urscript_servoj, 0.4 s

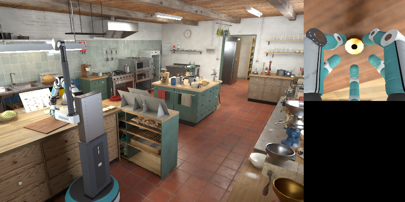R joints 12 62 71 0 47 -26, 699 -131 59, -1 0 -100, 97 24 -1, 54, tips 0 -35 147, 33 -11 146, 21 28 146, -21 28 146, -33 -11 146. Torso joints 860. Base. Camera -1552 1273 975, 48 -83 -30, -86 -50 0
servoj([0.2025, 1.0770, 1.2451, -0.0019, 0.8246, -0.4486])
rq_move(168)
set_thumb([0.000, -0.035, 0.147])
set_index([0.033, -0.011, 0.146])
set_middle([0.021, 0.028, 0.146])
set_ring([-0.021, 0.028, 0.146])
set_little([-0.033, -0.011, 0.146])
set_torso([0.860])
set_base([0.000, 0.000, 0.0000])

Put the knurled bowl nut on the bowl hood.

servoj([0.2027, 1.0926, 1.2402, -0.0023, 0.8074, -0.4481])
rq_move(167)
set_index([0.034, -0.011, 0.146])
set_middle([0.021, 0.029, 0.146])
set_ring([-0.021, 0.029, 0.147])
set_base([0.000, 0.000, -0.0002])
